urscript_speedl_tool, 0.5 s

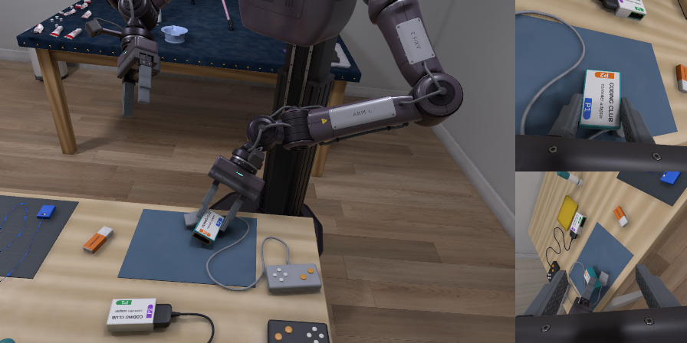R -211 360 670, 10 67 -74, -55 66 52, 80. L -36 538 540, -42 66 -62, -90 -38 21, 44. Camera 570, 6 60 80, 99 -11 0

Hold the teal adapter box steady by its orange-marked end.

speedl(in_tool([-0.002, -0.013, 0.023, -0.02, -0.05, 0.03]), a=5) # right
rq_move(70) # right
speedl(in_tool([0.039, 0.051, -0.045, 0.02, 0.02, 0.09]), a=5) # left
rq_move(176) # left
